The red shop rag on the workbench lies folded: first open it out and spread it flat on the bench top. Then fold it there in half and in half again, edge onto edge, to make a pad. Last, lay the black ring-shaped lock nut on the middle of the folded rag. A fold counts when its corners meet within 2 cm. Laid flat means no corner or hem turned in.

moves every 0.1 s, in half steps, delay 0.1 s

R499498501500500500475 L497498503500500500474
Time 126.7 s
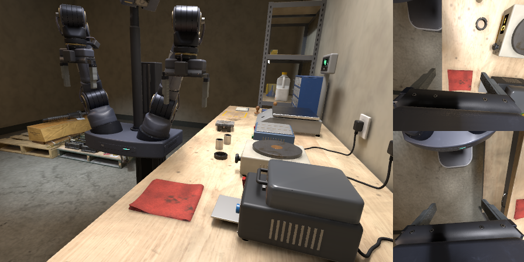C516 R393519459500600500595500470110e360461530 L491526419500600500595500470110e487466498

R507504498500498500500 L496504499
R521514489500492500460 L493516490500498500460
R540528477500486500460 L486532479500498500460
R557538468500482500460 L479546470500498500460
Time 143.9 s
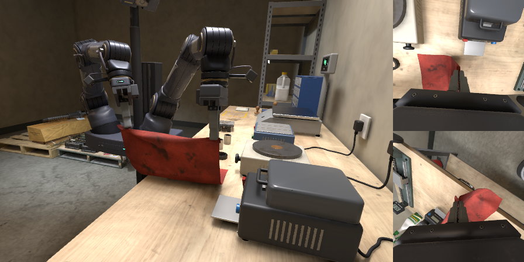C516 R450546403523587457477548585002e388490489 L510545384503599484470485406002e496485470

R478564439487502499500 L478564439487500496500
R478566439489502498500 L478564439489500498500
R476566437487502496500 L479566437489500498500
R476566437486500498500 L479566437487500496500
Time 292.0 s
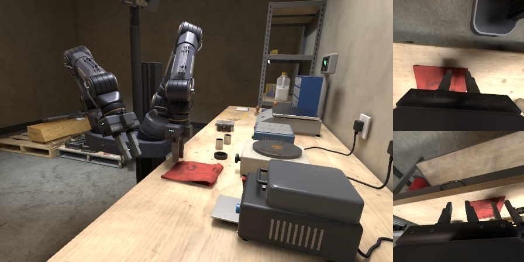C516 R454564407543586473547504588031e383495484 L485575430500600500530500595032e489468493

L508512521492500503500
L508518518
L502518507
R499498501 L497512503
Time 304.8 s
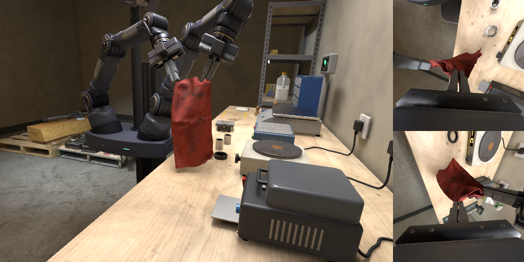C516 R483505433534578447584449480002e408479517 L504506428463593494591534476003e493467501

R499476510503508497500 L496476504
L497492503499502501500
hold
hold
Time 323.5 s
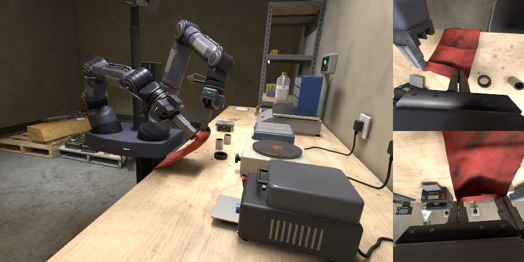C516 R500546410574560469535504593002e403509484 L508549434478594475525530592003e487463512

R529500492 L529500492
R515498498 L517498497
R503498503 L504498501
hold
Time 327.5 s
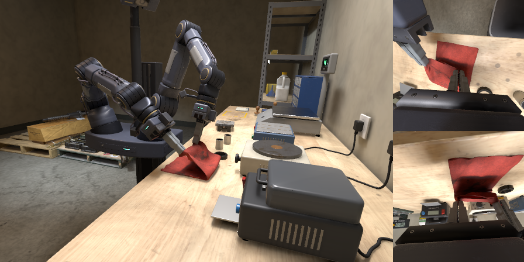C516 R487564413570568477531501595002e391505480 L497564437478594475525530592003e488463512

R465532514503498503500 L467530513
R481516509503498503500 L481516509
R493504505
hold
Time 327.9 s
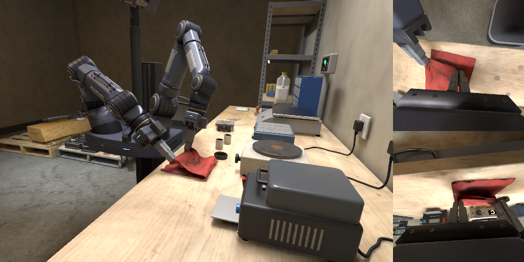C516 R483568415569569479530499595002e388505479 L492568438478594475525530592003e488463512

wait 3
R499498501
R500498500
hold
hold
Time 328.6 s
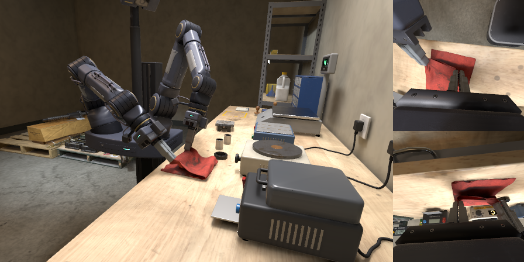C516 R483568415569569479530500595002e388505479 L493568438478594475525530592003e488463512

hold
R486502509 L483504509
R474508514 L469510515
R468514514 L467516515
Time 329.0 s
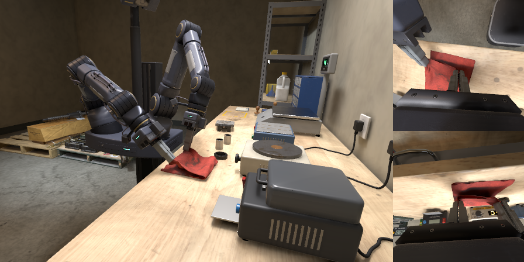C516 R480569416569569479530500595002e385504479 L490570440478594475525530592003e487463512

R474522514 L472524512
R482526511 L481528509
R492524506 L489524509
R496514504 L495514506
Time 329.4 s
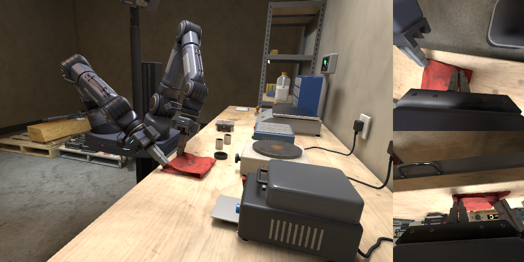C516 R476575417569569479530499595002e382504478 L485575441478594475525530592003e489464510

hold
hold
hold
R500498508 L502500507
R502500513 L502500513500500500527
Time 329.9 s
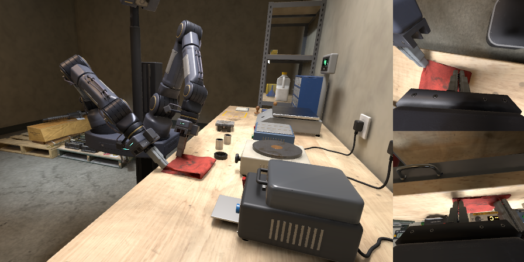C516 R476575418569569479530500595002e381504478 L485576442478594475525530592003e489464510

hold
L500498506
hold
hold
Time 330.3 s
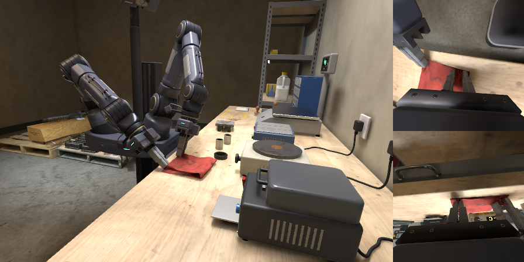C516 R477576419569569479530500595002e381504478 L486576443478594475525530592025e488464511

hold
L499496501
L499486504
L500474506
L500460508
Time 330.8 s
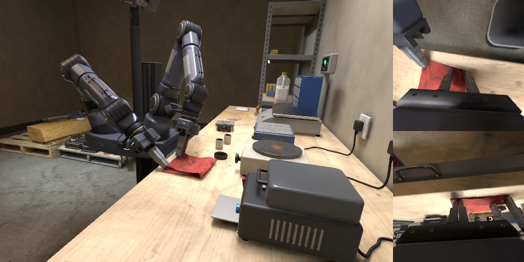C516 R477576419569569479530499595002e381504478 L486575443478594475525530592030e487463513

L502454510
L500460508
L499470507
L499484504
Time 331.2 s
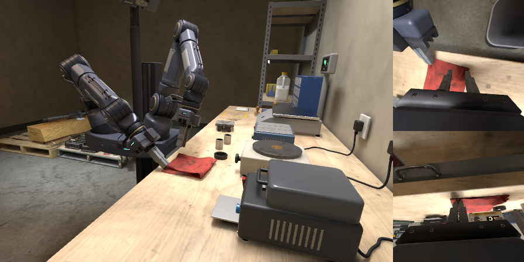C516 R477576419569569479530500595002e381504478 L486567444478594475525530592030e484462518

L500494503
hold
hold
L492504500501502496500
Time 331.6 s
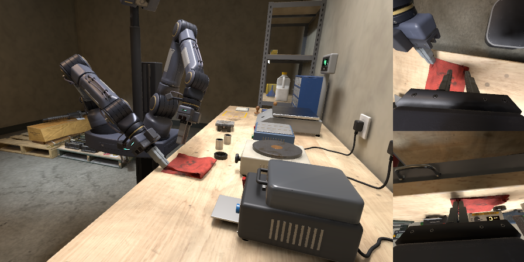C516 R477576419569569479530500595002e381504478 L486565445478594475525530592030e484461520

L481510496503506491500
L473516494504512490500
L469520493505514488500
L474522492504512487500
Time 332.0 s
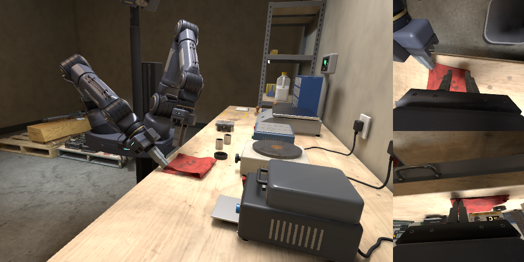C516 R477576419569569479530500595002e381504478 L481569443483596479533525591030e486462516

L483524495501508490500
L493524499
L501520499
L504510501
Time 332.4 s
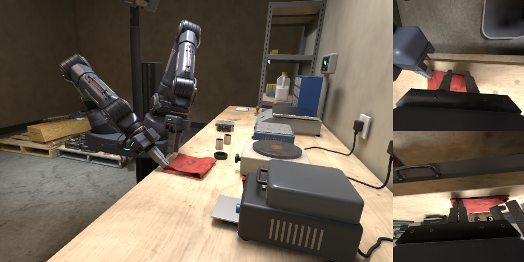C516 R477576419569569479530500595002e381504478 L479573442487597481538523590030e488463512

L500502503500500500500
hold
hold
R499500501 L499504501
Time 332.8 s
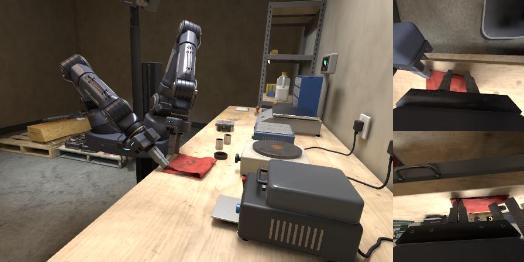C516 R477576419569569479530500595002e381504478 L480574442487597481538523590030e488464511

R500502503 L500512500
R500504503 L500514500
R499504504 L500512503
R497502503 L500508508
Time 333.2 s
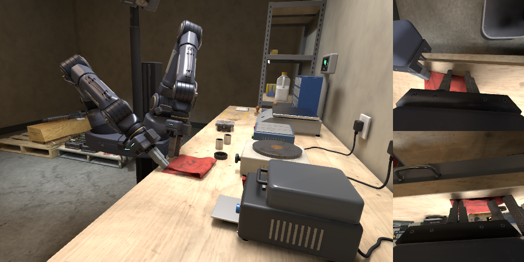C516 R477577419569569479530500595002e381504478 L480577442487597481538523590030e489464508

L502502515
L502502518
L504502520
L505498515
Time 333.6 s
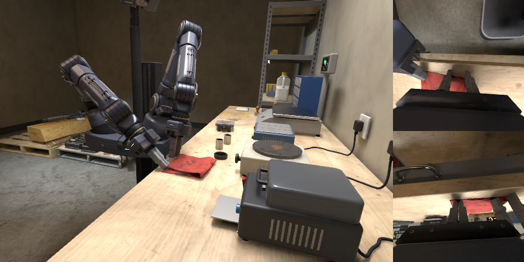C516 R477577419569569479530499595002e381504478 L481578444487597480538523590030e489464510

L503496517
L498478514
L493460510
L490452507
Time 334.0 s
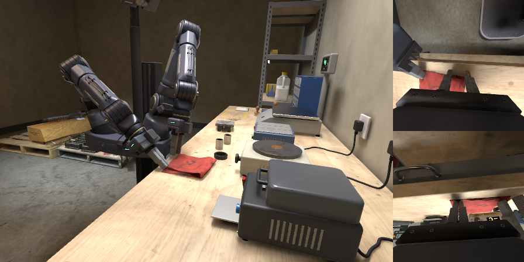C516 R477577419569569479530499595002e381504478 L481574447487597480538523590030e486462515

L492456506
L495472506e485494516
Le490498502
hold
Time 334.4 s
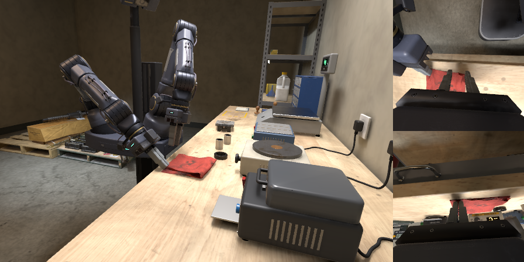C516 R477577419569569479530500595002e381504478 L480568448487597481537523590030e483461520

hold
R497500503503500494500 L497502500503504503500
R497500503508500488500 L496508496507506507500
R499500501513502480500 L494514492510510512500
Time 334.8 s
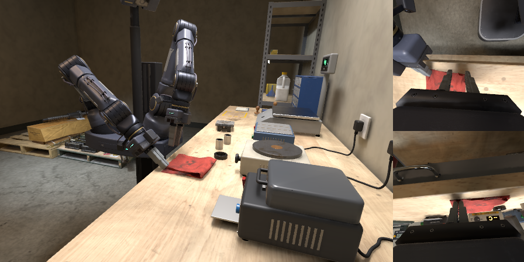C516 R476577419572567480530496595002e379506476 L479569447484597484539522589030e485462517

R497500503516502474500 L494518492512512514500
R497500503515502475500e461542477 L495522493510512512500
R499500504512500481500 L497522494509510511500
R499500504508500488500 L500522494
